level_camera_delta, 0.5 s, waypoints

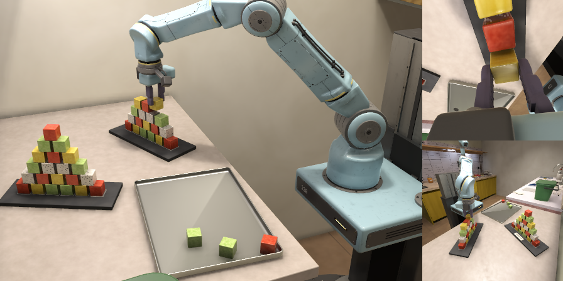R -171 515 1284, 0 100 0, 68 0 73, 30. Base. Camera 1543, 0 45 89, 100 0 0

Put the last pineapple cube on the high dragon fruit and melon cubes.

R500518500500500500516
